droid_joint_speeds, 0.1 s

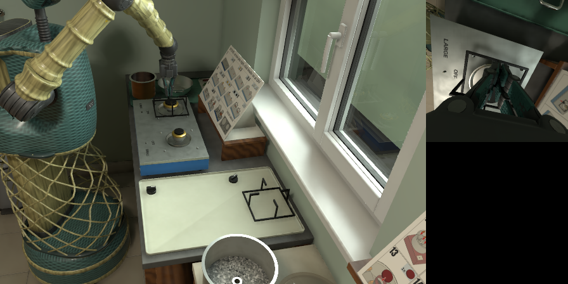R joints 141 -14 61 107 -38 -47 150, 443 311 163, -1 1 -100, 90 44 0, 5. Torso joints 554. Base. Camera 982 -1243 1006, -16 81 -57, 97 23 5

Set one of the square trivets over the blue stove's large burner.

[-0.02, -0.03, -0.03, -0.03, 0.00, 0.01, -0.01, 1.00, 0.001, 0.000, 0.000, 0.00]
